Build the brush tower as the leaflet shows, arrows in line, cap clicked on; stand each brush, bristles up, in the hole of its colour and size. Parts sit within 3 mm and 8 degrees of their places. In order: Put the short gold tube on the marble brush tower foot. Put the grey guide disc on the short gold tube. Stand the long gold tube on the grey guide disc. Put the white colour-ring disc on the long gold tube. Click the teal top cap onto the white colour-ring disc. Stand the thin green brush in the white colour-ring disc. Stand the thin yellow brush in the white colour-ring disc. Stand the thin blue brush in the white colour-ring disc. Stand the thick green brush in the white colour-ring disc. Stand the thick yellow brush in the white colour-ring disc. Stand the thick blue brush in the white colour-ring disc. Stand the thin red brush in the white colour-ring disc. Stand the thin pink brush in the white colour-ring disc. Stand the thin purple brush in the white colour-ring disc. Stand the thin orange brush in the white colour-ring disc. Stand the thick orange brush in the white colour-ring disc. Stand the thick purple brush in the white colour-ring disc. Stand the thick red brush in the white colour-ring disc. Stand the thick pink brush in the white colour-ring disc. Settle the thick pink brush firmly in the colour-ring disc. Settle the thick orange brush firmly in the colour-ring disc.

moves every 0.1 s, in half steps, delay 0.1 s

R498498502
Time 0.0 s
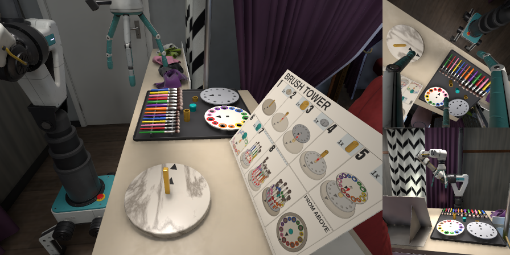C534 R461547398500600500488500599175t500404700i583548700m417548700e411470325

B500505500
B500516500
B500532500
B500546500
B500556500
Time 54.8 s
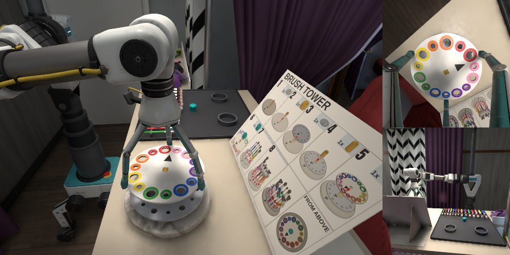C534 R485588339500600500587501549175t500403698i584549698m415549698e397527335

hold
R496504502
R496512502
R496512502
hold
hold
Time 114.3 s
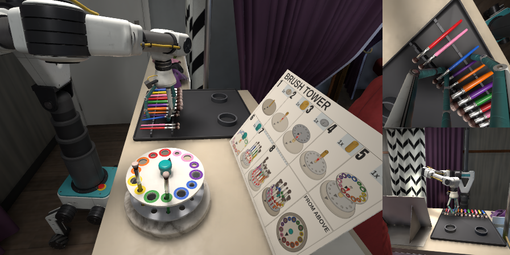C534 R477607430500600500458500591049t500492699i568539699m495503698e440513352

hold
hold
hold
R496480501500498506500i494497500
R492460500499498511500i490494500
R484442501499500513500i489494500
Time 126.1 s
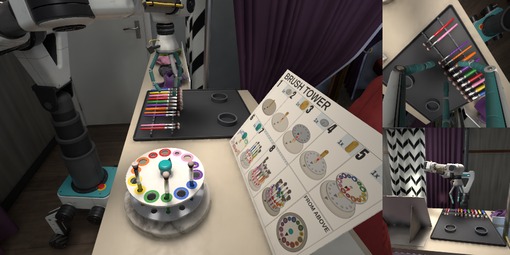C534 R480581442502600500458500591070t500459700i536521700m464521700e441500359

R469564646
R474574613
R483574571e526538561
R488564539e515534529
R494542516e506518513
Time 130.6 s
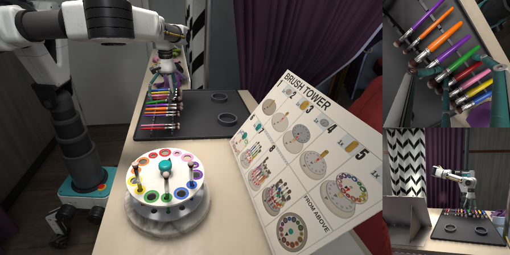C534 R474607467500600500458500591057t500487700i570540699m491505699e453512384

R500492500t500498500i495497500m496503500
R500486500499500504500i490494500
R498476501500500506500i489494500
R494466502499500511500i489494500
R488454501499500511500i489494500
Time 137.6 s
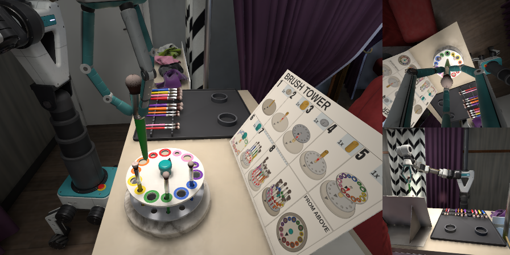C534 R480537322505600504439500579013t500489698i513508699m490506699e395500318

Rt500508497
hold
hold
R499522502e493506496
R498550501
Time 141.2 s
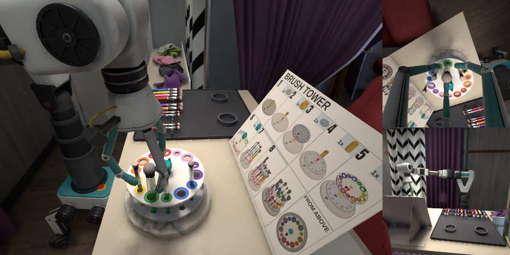C534 R481574321504600505438499579054t500467699i530518699m472517699e389512314

R494400574500502500500i504502500m495503500
R492436617499504502500
R492464648499506502500e524480512
R491484667499508502500
R489494674499508502500
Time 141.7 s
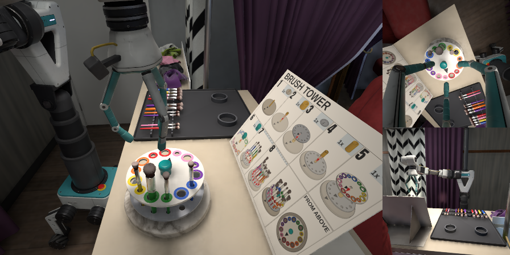C534 R480559338504600504440499580069t500459699i536521699m465521699e392508316

R488500678499508502500
R490506676
R490514676501506502500e566484535
R490522676501506502500e569486539
R489530674501506502500e573486544
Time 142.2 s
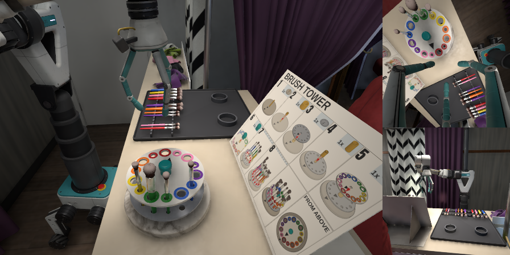C534 R479560371503600502444500583070t500459699i536521699m465521699e402504321

R489534674501506502500e582490554
R489536674501506502500e586490563
R489538674500506500500e589490570
R489538674500506500500
R489538672500506500500
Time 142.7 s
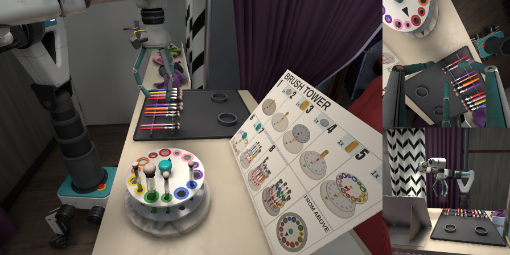C534 R477567404502600502448500585070t500459699i536521699m465521699e419500332

R489538672501506502500
R489538672501506502500
R489538674500506500500
R491538673500506500500e579500623
R489538674500506500500
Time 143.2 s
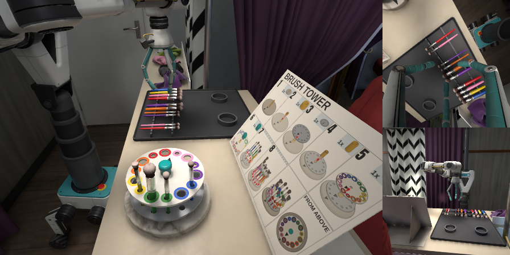C534 R476575437501600501451500587070t500459699i536521699m465521699e438500353

R489538672500506500500
R489538672500506500500
R490538671
R490540671500506500500
R491544665
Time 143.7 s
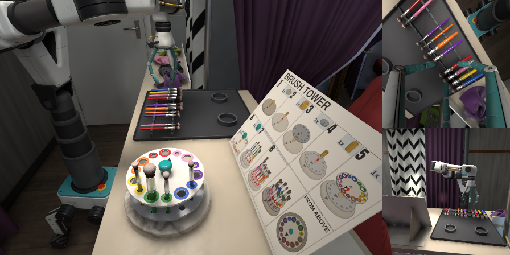C534 R474583469500600500454500589070t500459699i536521699m465521699e451501381

R491554638502506499500
R492564604502504499500
R493566562
R495558533
R498538513
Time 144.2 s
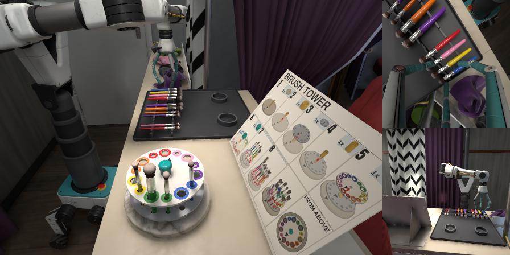C534 R473594492500600500457500590070t500459699i536521699m465521699e455507405

R497520505
hold
hold
hold
hold
Rt500513501i520512500m512493501
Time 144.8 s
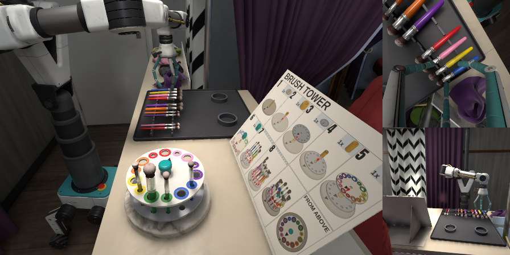C534 R473598492500600500457500590070t500459699i536521699m465521699e456510406

hold
Rt500514500i520511499m513492500
Rt500511499i513507499m511493499
Ri510505500
Ri507504501
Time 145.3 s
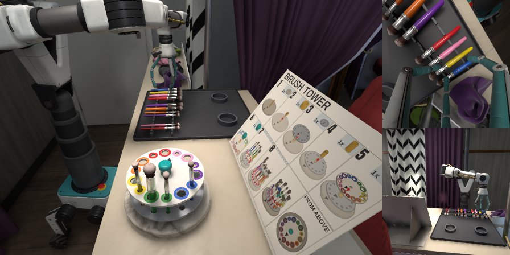C534 R473598492500600500457500590063t500478699i562536699m482510700e456510406

Ri506504501
hold
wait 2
R499514502
R499528502498502501500
R498540501
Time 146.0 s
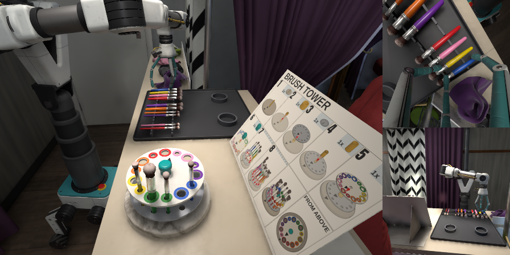C534 R473598493500600500457500590066t500480699i570541700m485509699e456510406

R498540501
R498536501
R498532501
R499520502
hold
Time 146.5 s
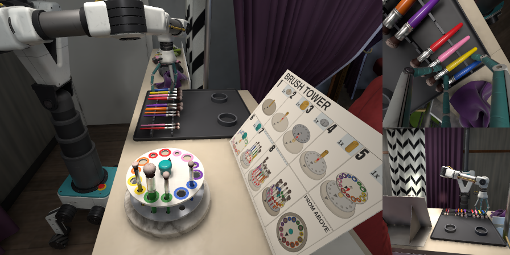C534 R473605492500600500458500591066t500480699i570541700m485509699e456514407

Rt500498501m499500501
Rt500497502m497502502
Rt500496502m495503502
Rt500495502m494505502
R498502501500500500500t500494501m492506502
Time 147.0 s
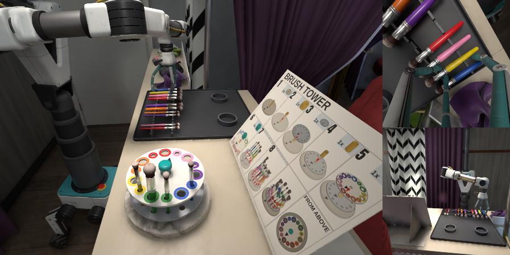C534 R473607493500600500458500591064t500481700i570541700m486507699e456515407

Rt500494500m491508502
Rt500504500m499504503
Rt500509500m504502503
Rt500512500m509499502
Rt500511498m511496500
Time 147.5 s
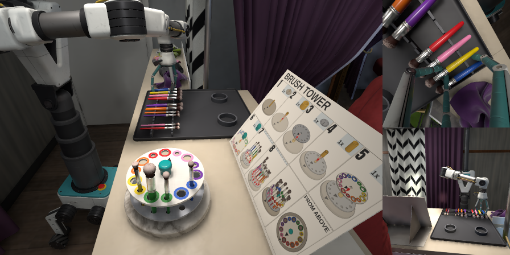C534 R473607492500600500458500591062t500484700i570541700m487508701e456515407

Rt500509497m511493497
Rt500499498m502494496
Rt500492500m492498498
Rt500493501m494500499
Rm496503501
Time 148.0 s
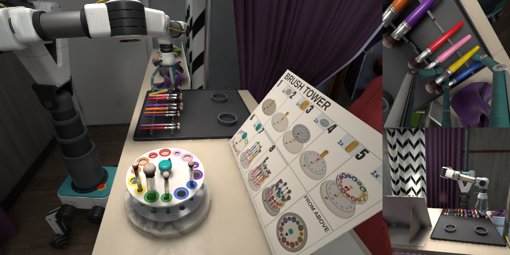C534 R473607492500600500458500591052t500490698i570541700m495502699e456515407

hold
hold
hold
hold
R499492502501500502500t500499501i496497500m496502500
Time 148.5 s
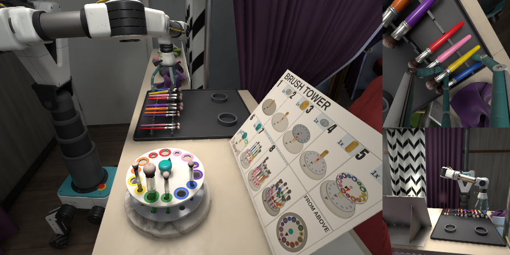C534 R473607492500600500458500591057t500486699i570541700m491505700e456515407

R499486502499500504500i491495500
R498476501500500508500t500499500i490494500
R496466501498500509500i490494500
R490454501499500511500i490494500
R479446500499500511500i490494500
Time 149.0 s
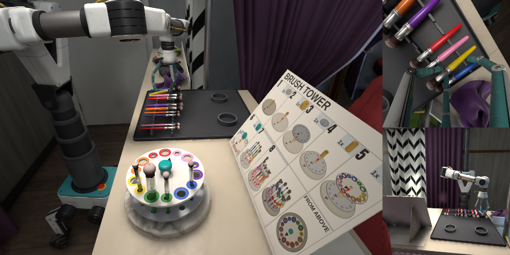C534 R473604492496600500458498591051t500485700i557533700m487507700e456515407

R473442499499500511500i490494500
R466444499499500511500i490494500
R463448500499500511500i490494500
R460456499499500511500i490494500
R460460499499500511500i490494500
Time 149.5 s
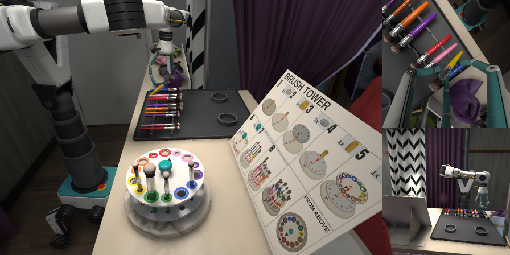C534 R467594492489599499458496591039t500485700i541523700m487507700e456511406

R460466499498500509500i489494500
R461472501500500508500i489494500
R463478500500500506500i489494500
R469482501500500506500i489494500
R471486500i489494500
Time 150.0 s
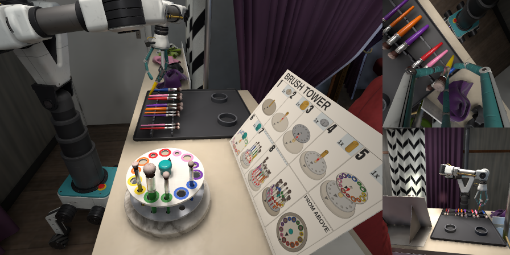C534 R459588491484599499458494591026t500485699i523514700m487507700e456509405

R475490501499500504500t500502499i499499499m502499499
R482492501499500504500i502501499
R488494501t500500501i496498500m500501500
Rt500500501i496498500m501500500
R495498504500500500500
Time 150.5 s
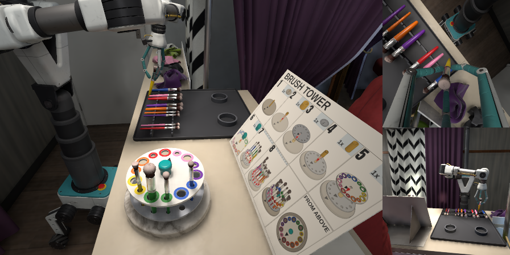C534 R456586491481598499459493591019t500486700i516510699m488507699e456509404

Rt500501499i499499500m501499500
R497500503
hold
Rt500501500m502499500
hold
hold
